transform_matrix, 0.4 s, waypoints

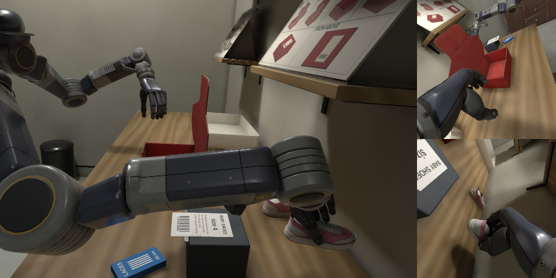R 643 -459 898, 50 -13 -86, 48 87 14, 30, tips 15 23 124, 21 69 125, 4 68 125, -13 64 121, -27 65 109. L 480 195 962, -5 -19 -98, -23 96 -17, 69, tips 15 -5 124, 21 -89 126, 4 -89 125, -12 -89 122, -27 -88 110. Base. Camera 260 -765 1193, 42 86 -30, 91 -41 9
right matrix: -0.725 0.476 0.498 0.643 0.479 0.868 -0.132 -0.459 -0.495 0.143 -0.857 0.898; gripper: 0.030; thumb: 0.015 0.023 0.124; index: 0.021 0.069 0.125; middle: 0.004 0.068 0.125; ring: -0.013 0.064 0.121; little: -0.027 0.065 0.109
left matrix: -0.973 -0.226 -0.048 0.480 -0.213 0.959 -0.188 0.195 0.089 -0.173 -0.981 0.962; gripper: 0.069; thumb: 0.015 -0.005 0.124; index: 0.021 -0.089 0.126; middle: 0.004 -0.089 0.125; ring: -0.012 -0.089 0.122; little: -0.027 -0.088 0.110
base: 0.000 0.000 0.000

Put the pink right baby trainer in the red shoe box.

right matrix: -0.701 0.466 0.539 0.643 0.521 0.851 -0.059 -0.459 -0.487 0.240 -0.840 0.919; gripper: 0.016; thumb: 0.016 0.035 0.121; index: 0.021 0.061 0.123; middle: 0.004 0.064 0.124; ring: -0.013 0.063 0.121
left matrix: -0.973 -0.226 -0.048 0.480 -0.213 0.959 -0.188 0.195 0.088 -0.173 -0.981 0.962; thumb: 0.015 -0.006 0.124; middle: 0.004 -0.090 0.125; little: -0.028 -0.091 0.108
